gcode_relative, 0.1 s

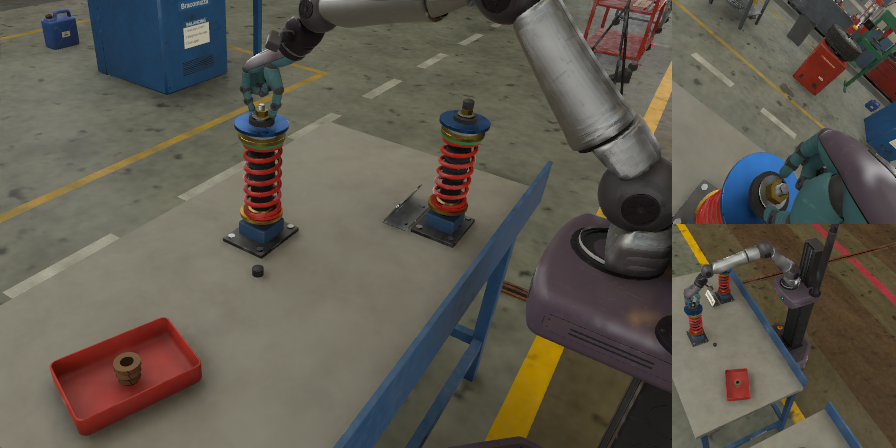R 754 9 1049, 0 0 -100, 100 5 0, 20, tips 15 22 124, 15 72 125, 6 43 75, -10 40 66, -21 39 60. Base. Camera 65 869 1502, 42 -72 -55, -84 -54 7

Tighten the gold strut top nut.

G91 G1 X0.0 Y0.0 Z0.0 A0.0 B0.0 C0.0 S16.0
M100 (thumb) 0.3 5.4 0.2
M100 (index) 0.1 -5.4 -0.1
